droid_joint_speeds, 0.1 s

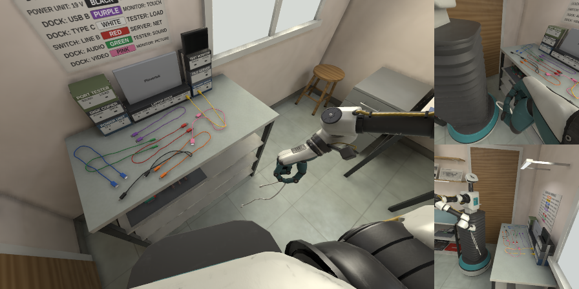R joints -28 103 121 141 -50 -55, 248 -287 970, -44 20 -88, 41 91 0, 0, tips 17 39 107, 20 48 107, 7 44 63, -10 43 56, -22 42 51. Torso joints 396. Base. Head -13 52. Camera 69 -22 1490, 58 -13 -80, -22 -98 0

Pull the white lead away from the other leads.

[0.00, 0.00, 0.00, 0.00, 0.00, 0.00, 1.00, 0.000, 0.000, 0.000, 0.000, 0.000, 0.000, 0.000, 0.000, 0.000, 0.000, 0.000, 0.000, 0.000, 0.000, 0.000, 0.000, 0.000, 0.000, 0.00, 0.00, 0.00]
